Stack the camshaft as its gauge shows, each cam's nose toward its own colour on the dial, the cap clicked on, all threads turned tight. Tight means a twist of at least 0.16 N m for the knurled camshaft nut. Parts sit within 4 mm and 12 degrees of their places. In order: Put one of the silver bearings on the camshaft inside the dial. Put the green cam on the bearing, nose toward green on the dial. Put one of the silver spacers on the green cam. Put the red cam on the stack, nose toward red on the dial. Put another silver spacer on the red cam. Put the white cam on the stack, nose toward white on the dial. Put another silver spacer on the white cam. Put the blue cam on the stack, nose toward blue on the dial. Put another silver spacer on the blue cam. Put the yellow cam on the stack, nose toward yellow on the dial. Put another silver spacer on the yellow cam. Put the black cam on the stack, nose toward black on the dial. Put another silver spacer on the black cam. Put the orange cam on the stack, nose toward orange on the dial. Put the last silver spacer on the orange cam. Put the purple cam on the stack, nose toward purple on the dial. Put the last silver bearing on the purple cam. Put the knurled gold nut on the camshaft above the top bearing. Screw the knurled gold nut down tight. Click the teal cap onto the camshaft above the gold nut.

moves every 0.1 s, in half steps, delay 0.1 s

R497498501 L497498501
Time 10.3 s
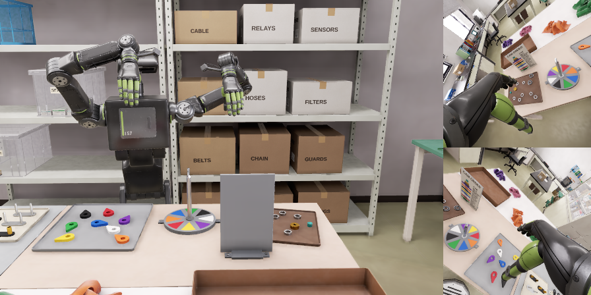C515 R421545579500600500518500402096t515488623i521606624m504606625r487607622l472604602e343522604 L508561615501600500482500598096t515512623i521394624m504394625r487393622l472396602e525545704

B501503500
B502510501
B504519503
B507529505
B509538506
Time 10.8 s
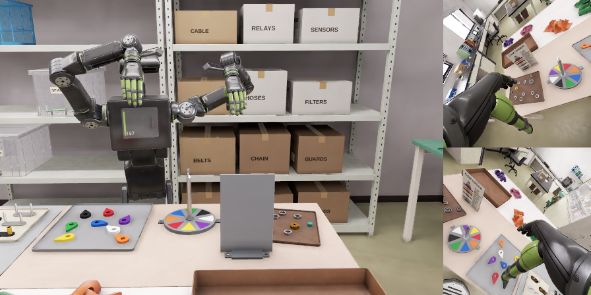C515 R428545579501600500519500402096t515488623i521606624m504606625r487607622l472604602e351521603 L514560615501600500481500598096t515512623i521394624m504394625r487393622l472396602e532546704

B510545506
B512550507
B513554508
B513556508
B512556508
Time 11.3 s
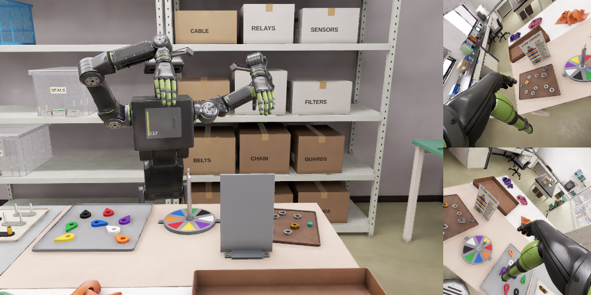C515 R457545578500600500521500402096t515488623i521606624m504606625r487607622l472604602e375521601 L542561617501600500479500598096t515512623i521394624m504394625r487393622l472396602e554546706

B512554508
B512551508
B511547507
B509541506
B508533505
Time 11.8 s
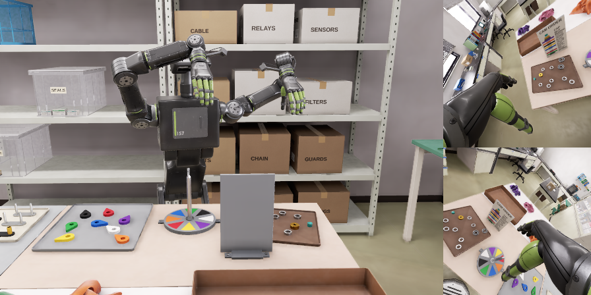C515 R488545578500600500524500403096t515488623i521606624m504606625r487607622l472604602e406522599 L573561620501600500476500597096t515512623i521394624m504394625r487393622l472396602e582545709

B506524503
B504515502
hold
hold
hold
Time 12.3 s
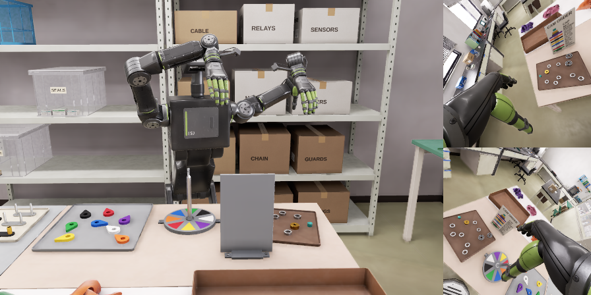C515 R498545579500600500525500403096t515488623i521606624m504606625r487607622l472604602e418522598 L582561621501600500475500597096t515512623i521394624m504394625r487393622l472396602e593545711

hold
hold
hold
hold
hold
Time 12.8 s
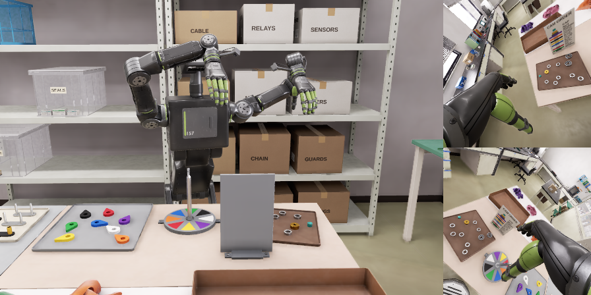C515 R499545579500600500525500403096t515488623i521606624m504606625r487607622l472604602e419521598 L583561621500600500475500597096t515512623i521394624m504394625r487393622l472396602e593546711

hold
hold
hold
Li499500500m500508500r500503501
Li497500500m500530494r500525500l501510505
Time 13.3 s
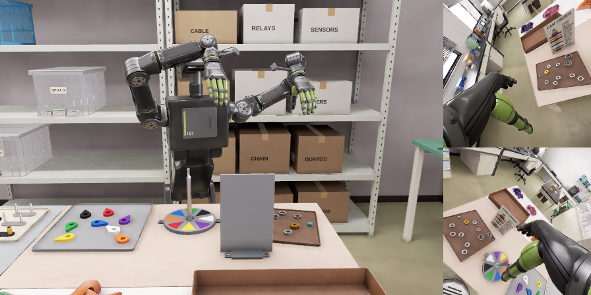C515 R498545579500600500525500403096t515488623i521606624m504606625r487607622l472604602e418522598 L582561621501600500475500597096t515512623i521394624m504394625r487393622l472396602e593545711

Li495500500m501553474r501555484l504540505
Li495500500m502552453r502560458l507562484
Lm502531456r503540446l506553457
Lm501510474r501514461l503526455
Lr501501483l500503472
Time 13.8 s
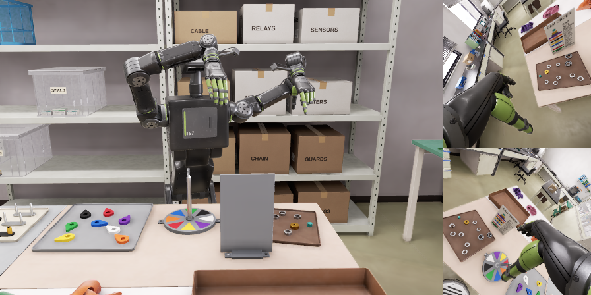C515 R498545579500600500525500403096t515488623i521606624m504606625r487607622l472604602e418522598 L582561621501600500475500597072t515512623i515395624m506456576r490460571l479462570e593545711

Lm500501498r500500495l500500493
Ll501500498
Rm500499500 Lr500500499l501500498
Ri498500500m500488501r500494501l500499500
Ri496500500m500457488r500467498l502482507
Ri495500500m502442464r502438474l505451500 Ll500500499
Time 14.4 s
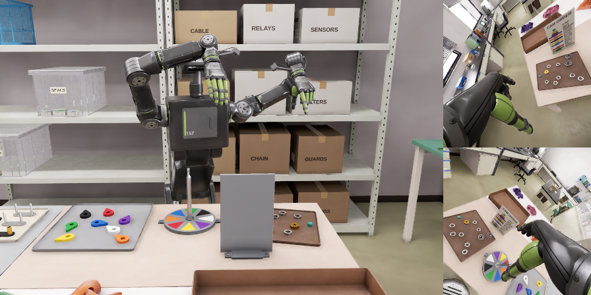C515 R498545579500600500525500403096t515488623i521606624m504604626r487606622l472604602e419521598 L582561621501600500475500597072t515512623i515395624m506457575r490460566l479461561e593545711

Rm502455454r502444453l507437475
Ri498500500m502479464r503468451l505454452
Rr502492471l503482460
Rm500498493r500499490l501500479
Rm500499496l501500496
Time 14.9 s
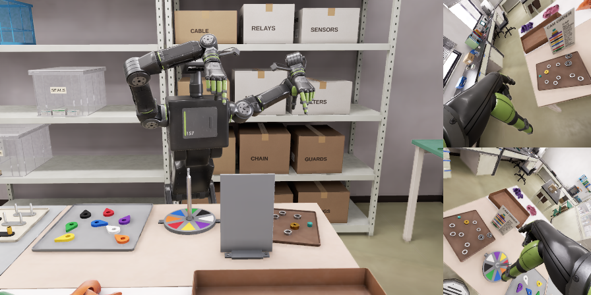C515 R498545579500600500525500403072t515488623i516605624m506544578r490540571l478538564e419521598 L582561621501600500475500597072t515512623i515395624m506457575r490460566l479461560e593545711

Rr500500498l501500498
Rr500500498l500500498
Rr500500498l500501498
Rr500500498
hold
hold
Rr500501499
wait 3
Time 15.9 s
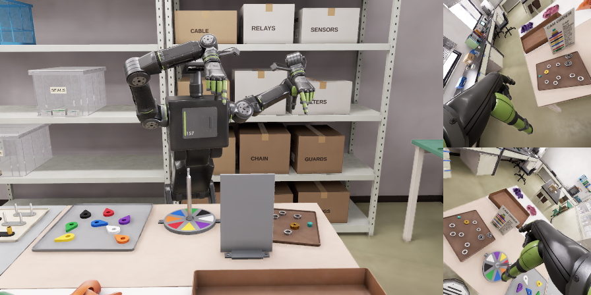C515 R498545579500600500525500403072t515488623i516605624m506543575r490540566l479539560e419521598 L582561621501600500475500597072t515512623i515395624m506457575r490460566l479461560e593545711

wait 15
L500500500
L506506497499498502500
L513512493497494505500
L520520488496492507500e516534490
L526528484496490507500e521544481
L532538478498488508500e523550478
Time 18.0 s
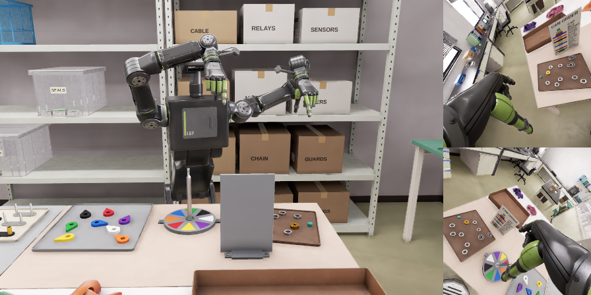C515 R498545579500600500525500403072t515488623i516605624m506543575r490540566l479539560e419521598 L586565618497600498471501596072t515512623i515395624m506457575r490460566l479461560e595550709

L532546474497486510500e524562476
L528556467496486512500e523570473
L527566460495486513500e521576464
L522572453497484514500e518582457
L514580447498484512500e514588451
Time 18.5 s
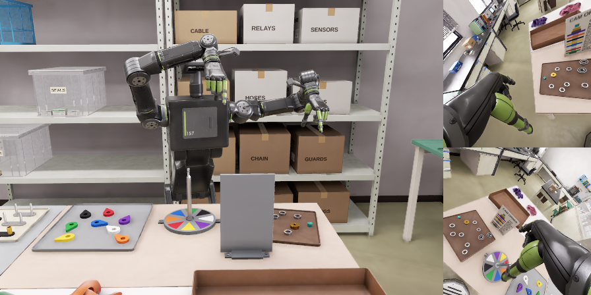C515 R498545579500600500525500403072t515488623i516605624m506543575r490540566l479539560e418521598 L595583608484599494457499590072t515512623i515395624m506457575r490460566l479461560e602571700

L503588441500484513500e506590440
L488590435500486513500e499592436
L476590429499488511500e491588430
L462590426500488509500e483586428
L446586422500490509500e474584424
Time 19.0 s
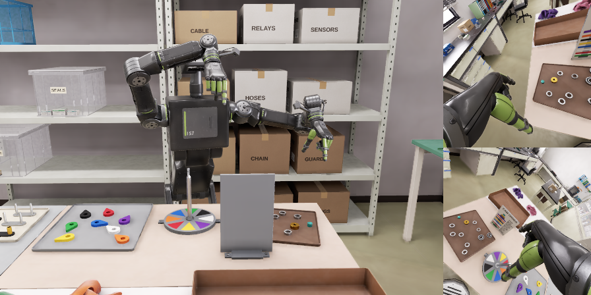C515 R498545579500600500525500403072t515488623i516605624m506543575r490540566l479539560e418522598 L592608590473596492447492584072t515512623i515395624m506457575r490460566l479461560e601595682

L432580422499492506500e464578421
L421572423499494506500e457574422
L409562424497496505500e451566421
L400550428496496503500e446558422
L396538435494498499500e441550427
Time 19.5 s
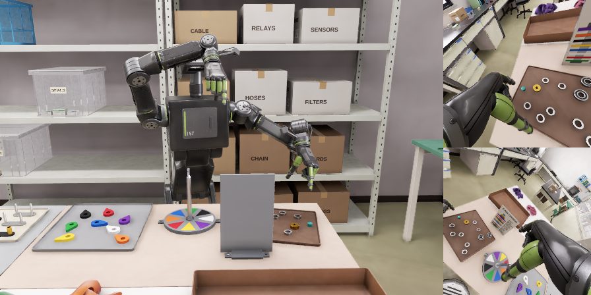C515 R498545579500600500525500403072t515488623i516605624m506543575r490540566l479539560e418521598 L573626570468594490443490582072t515512623i515395624m506457575r490460566l479461560e592611664

L392528440494500499500e438542432
L394518448493500501500e438534437
L398510454491500500500e441528445
L405504462491502500500e444522451
L413496468492502498500
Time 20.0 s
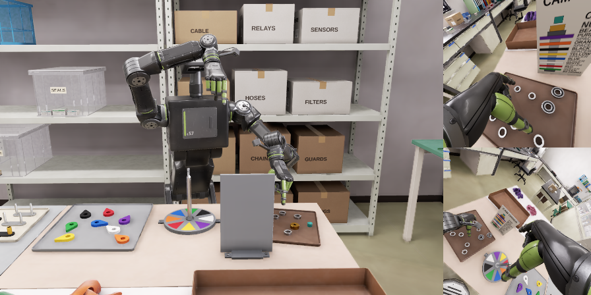C515 R498545579500600500525500403072t515488623i516605624m506543575r490540566l479539560e419521598 L543633554469594484443495582072t515512623i515395624m506457575r490460566l479461560e573623644

L422494476492502498500
L435492482492500498500
L452492489494500499500
L468494492
L481496497497502501500
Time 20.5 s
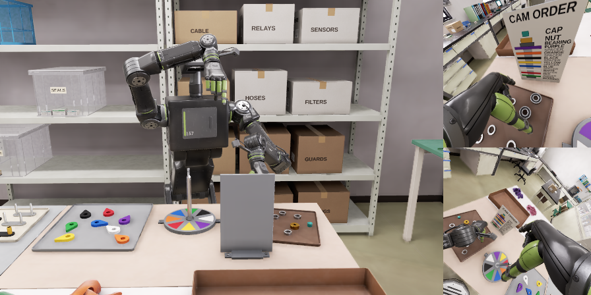C515 R498545579500600500525500403072t515488623i516605624m506543575r490540566l479539560e419521598 L528632549470593479443500583072t515512623i515395624m506457574r490460566l479461560e564624636

hold
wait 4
L499496502
hold
L498496504
hold
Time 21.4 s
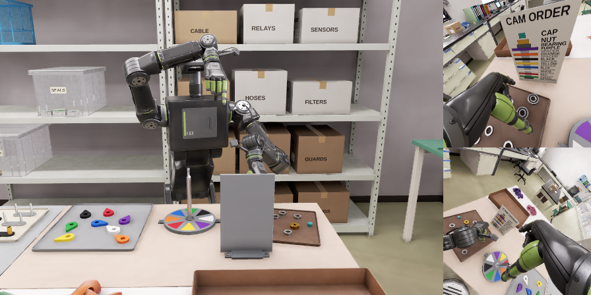C515 R498545579500600500525500403072t515488623i516605624m506543575r490540566l479539560e419521598 L527632548469593478444501583072t515512623i515395624m506457574r490460566l479461560e564625636

hold
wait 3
R503500504502500496500
R509506505506500492500
R516510508510500485500
R523514512515500479500
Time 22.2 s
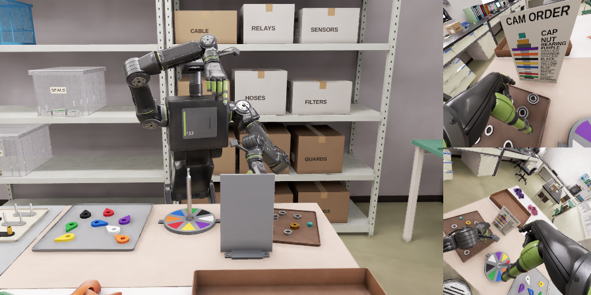C515 R499546579503600502525501403072t515488623i516605624m506543575r490540566l479539560e419522598 L527632549469593478444501583072t515512623i515395624m506457575r490460566l479461560e564625636

R528516515520500474500
R533516519525502468500
R537514524531504462500e485532477
R541512530538506457500e484538474
R542506533546508454500e483546471
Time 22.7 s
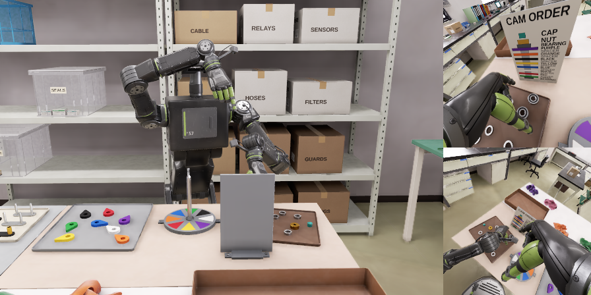C515 R510550585533591525526517405072t515488623i516605624m506543575r490540566l479539560e416531591 L527632549469593478444501583072t515512623i515395624m506457575r490460566l479461560e564625636

R539498534554510452500
R536486534560512450500
R532476534570514448500
R524464528579516448500
R511452517587518448500
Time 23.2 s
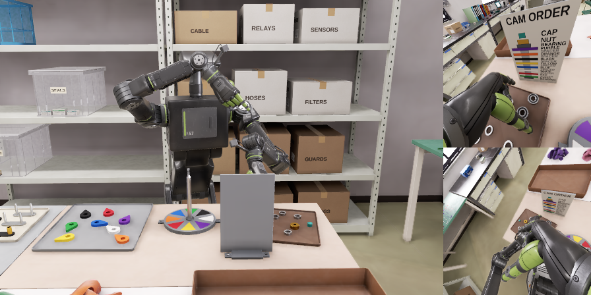C515 R521547594566549556531550419072t515488623i516605624m506543575r490540566l479539560e412544584 L527632549469593478444501583072t515512623i515395624m506457574r490460566l479461560e564625636

R499444506595518448500
R486438493603518449500
R471436474610516453500
R455438456617512452500
R440446437620508451500
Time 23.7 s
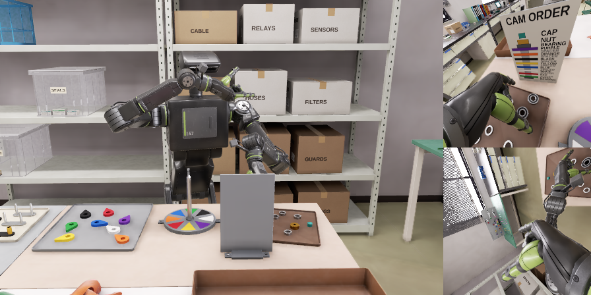C515 R521528593579461547554581477072t515488623i516605624m506543575r490540566l479539560e403565580 L527632549469593478444501583072t515512623i515395624m506457575r490460566l479461560e564625636

R425458419624504452500
R412476405625500450500e457594518
R401496399624498447500e460594525
R392516395623494444500
R384538393622492437500
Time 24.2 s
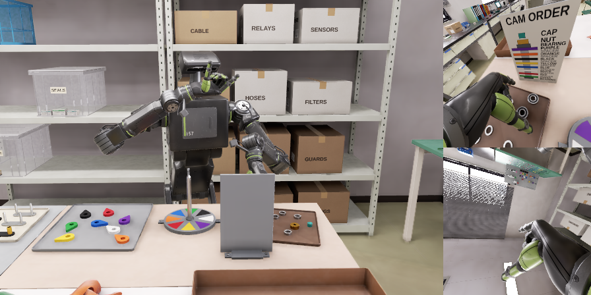C515 R495519563545422457583520552072t515488623i516605624m506543575r490540566l479539560e388591586 L527632549469593478444501583072t515512623i515395624m506457575r490460566l479461560e564625636

R380562393617494434500e456576545
R373586394615494429500e450564553
R369604401611498425500e446552556
R364624410607504423500e446544560
R362640419603510423500e446532562
